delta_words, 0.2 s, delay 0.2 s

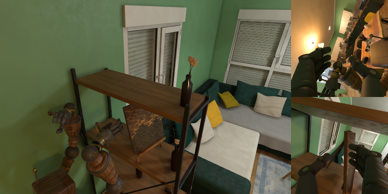R -166 590 823, 35 -4 94, 88 -33 -34, 48, tips 0 -34 145, 23 32 146, 0 32 146, -23 32 146. L -466 576 781, 13 -9 -99, -20 97 -12, 46, tips 0 33 145, 23 -30 147, 0 -30 147, -23 -30 147. Camera 2211, 1 45 89, 100 -1 0

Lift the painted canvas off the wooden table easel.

R right 16 away 22 cw 1 open 1t500500500i500500500m500500500r500500500 L down 1 open 1t500500500i500500500m500500500r500500500
